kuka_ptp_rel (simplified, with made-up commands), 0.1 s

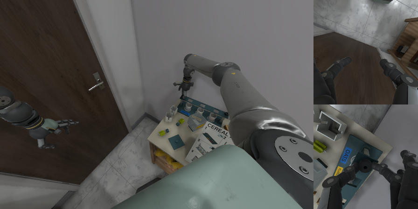R joints 86 42 -105 41 -75 9 115, 623 -514 146, 0 -3 -100, 91 -41 2, 21, tips 0 -21 145, 23 79 145, 0 18 147, -23 78 145. L joints 107 48 -118 94 -74 10 91, 554 332 225, 0 0 -100, -74 68 0, 60, tips 0 40 145, 23 -103 129, 0 -38 147, -23 -102 129. Torso joints 784. Base. Head -25 48. Camera 127 -34 759, 60 -28 -75, -42 -91 0

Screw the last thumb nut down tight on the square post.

R: GRIP(23.2)
L: GRIP(61.4)
